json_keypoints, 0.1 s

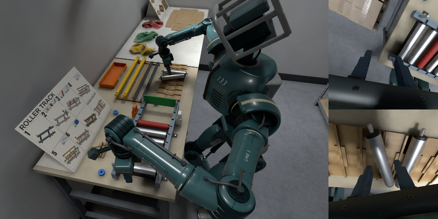R 303 -451 75, -21 -4 -98, 18 -98 0, 42. L 448 344 231, 0 0 -100, 0 -100 0, 45. Base. Camera 338 681 843, 0 -71 -70, -100 0 0
{"right": {"points": [328.6, -447.0, 192.6, 297.5, -420.8, 75.5, 308.6, -481.9, 75.3]}, "left": {"points": [447.9, 343.7, 351.5, 447.8, 311.4, 231.5, 447.7, 376.2, 231.5]}, "base": [0.0, 0.0, 0.000]}

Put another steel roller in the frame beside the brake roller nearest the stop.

{"right": {"points": [325.3, -444.5, 187.0, 295.8, -418.9, 69.4, 308.0, -479.8, 69.5]}, "left": {"points": [447.9, 343.4, 351.7, 447.7, 311.2, 231.7, 447.6, 375.9, 231.7]}, "base": [0.1, 0.2, 0.000]}
